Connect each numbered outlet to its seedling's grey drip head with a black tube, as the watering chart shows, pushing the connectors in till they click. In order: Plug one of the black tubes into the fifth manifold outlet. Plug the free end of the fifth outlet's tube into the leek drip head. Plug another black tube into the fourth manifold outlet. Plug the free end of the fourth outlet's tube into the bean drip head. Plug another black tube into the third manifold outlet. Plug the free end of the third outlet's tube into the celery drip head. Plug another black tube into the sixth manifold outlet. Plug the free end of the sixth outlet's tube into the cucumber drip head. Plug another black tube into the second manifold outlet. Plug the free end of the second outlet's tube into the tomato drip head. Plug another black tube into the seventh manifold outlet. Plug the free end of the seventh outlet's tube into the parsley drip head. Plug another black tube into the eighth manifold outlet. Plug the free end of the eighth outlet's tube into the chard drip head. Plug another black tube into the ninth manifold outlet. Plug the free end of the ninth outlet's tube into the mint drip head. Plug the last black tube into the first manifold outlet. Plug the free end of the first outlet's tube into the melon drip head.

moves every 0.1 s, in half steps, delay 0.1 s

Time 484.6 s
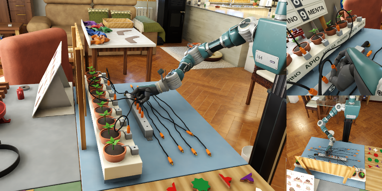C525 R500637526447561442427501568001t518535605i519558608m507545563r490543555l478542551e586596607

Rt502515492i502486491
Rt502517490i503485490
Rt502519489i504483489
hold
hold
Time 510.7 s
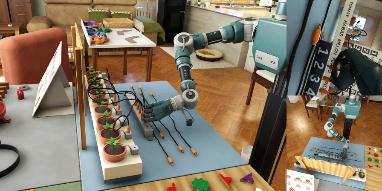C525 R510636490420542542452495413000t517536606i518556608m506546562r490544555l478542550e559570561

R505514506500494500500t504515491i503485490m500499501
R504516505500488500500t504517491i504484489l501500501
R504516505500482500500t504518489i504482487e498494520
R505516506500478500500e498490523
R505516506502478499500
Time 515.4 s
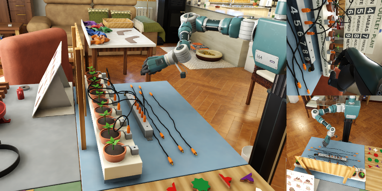C525 R512612561457567560416493447010t517529607i517565608m506543574r490540566l478539560e578551621

R488544595495516494500
R488546593494516492500e536502535
R488548593494516492500e530498527
R488546593495516494500
R490550591495516494500
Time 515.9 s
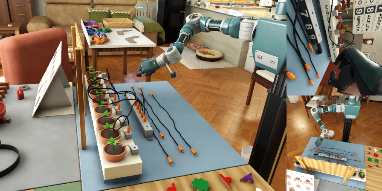C525 R508624586470573562408497460010t517529607i517565608m506543574r490540566l478539560e587552630

R490552589493516495500
R491558577493516495500
R493562560496514495500
R498558533497508497500
R502546509497504497500
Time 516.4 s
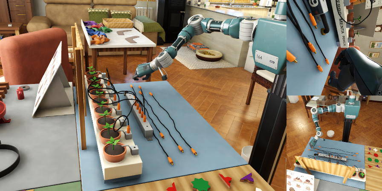C525 R506640607483577561404500473010t517529607i517565608m506543574r490540566l478539560e588556631

R502524499
R502506496
hold
hold
hold
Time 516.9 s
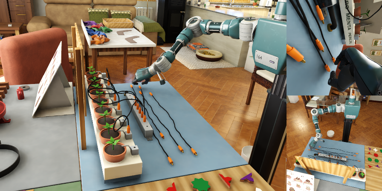C525 R506645607485578561403501474010t517529607i517565608m506543574r490540566l478539560e587557630

hold
hold
R502496499
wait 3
R503510500
R503520500
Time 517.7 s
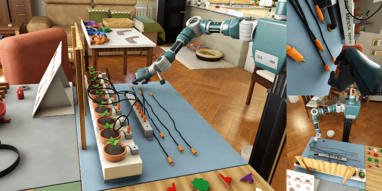C525 R506645607485578561403501474010t517529607i517565608m506543574r490540566l478539560e587557629

R502526499e488506489
R502524499e487506487
R502520499
R503514497
R503506497
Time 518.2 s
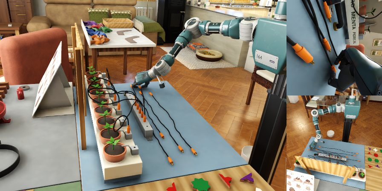C525 R506651607485578561403501474010t517529606i518565608m506543574r490540566l478539560e585559627

R504506499500500500500
Rt501500500i500499500
hold
Rt501502500i500497500
Rt501505501i501496501
hold
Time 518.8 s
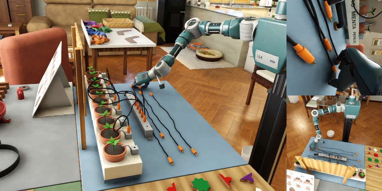C525 R506651607484578561403500475008t517531606i518564607m506543574r490540566l478539560e585559627

Ri501495500
Rt500502500i500495500
Ri500495500
Rt501502500i501495500
Rt501502500
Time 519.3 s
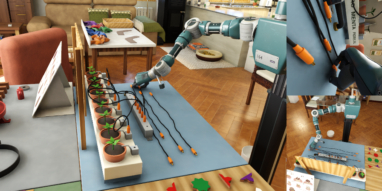C525 R505651607484578561403500474002t517535607i518560608m506543574r490540566l478539560e585559627

Rt501498500i501495500
Rt501505497i501494497m500500499r500500499l501500499
Rt502512493i502488493m500500497r500500497l501500497
Rt503519488i504484489
R506500498500500500500t503518489i504484490m500500497r500500497l501500497
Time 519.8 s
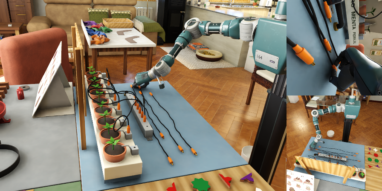C525 R505651607484578561403500474001t517535606i518558607m506544572r490540563l479539557e585559627

R508478491497500500500t503519489i504482490m500500497r500500497l501501497
R509450480492502499500i504482489m500500497
R512434451484504500500t502517489i503484490m500500497r500500497l500500498
R516436425480504498500t502513492i503488492m500500497r500501497l500500498
R519442409479502499500t501509495i501492495m500500497l500500498
